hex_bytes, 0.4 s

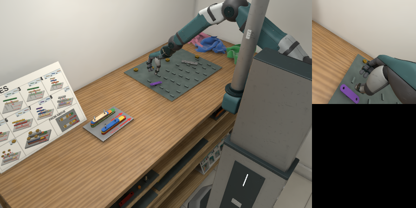R 11 833 1286, -10 99 -8, -63 0 78, 28, tips 15 25 124, 24 68 126, 6 68 125. Base. Camera 924, 2 64 77, 100 -3 0

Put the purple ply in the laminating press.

7F37DC843800800800B548008008008008008008008008007FD8007FD
